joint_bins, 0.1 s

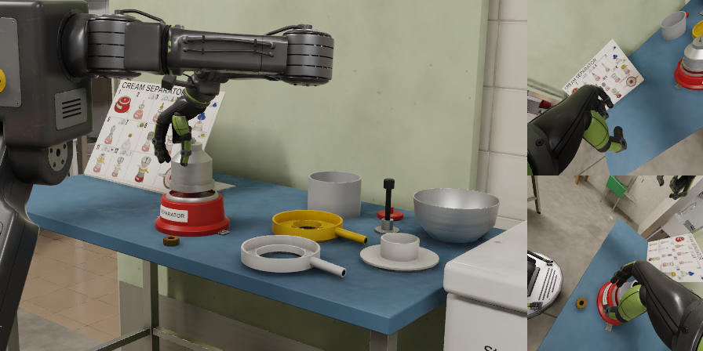R joints 81 78 -92 133 89 -49 -11, 331 -199 182, -4 -2 -100, 44 90 -3, 45, tips 15 17 124, 23 77 125, 6 76 125, -10 40 65, -21 39 59. L joints 114 50 -105 111 86 -57 36, 493 143 315, -1 0 -100, -87 49 1, 25, tips 16 -19 106, 17 -74 107, 7 -43 74, -10 -40 66, -21 -40 59. Torso joints 433. Base. Camera -1216 -840 524, 94 27 -22, 28 -96 1

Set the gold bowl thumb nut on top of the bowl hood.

117 124 123 120 136 133 93 117 128 128 128 128 128 128 128 128 128 128 128 128 128 128 128 128 128 128 128 128 128 128 67 128 128 128 128 128 128 128 128 128 128 128 128 128 128 128 128 128 128 128
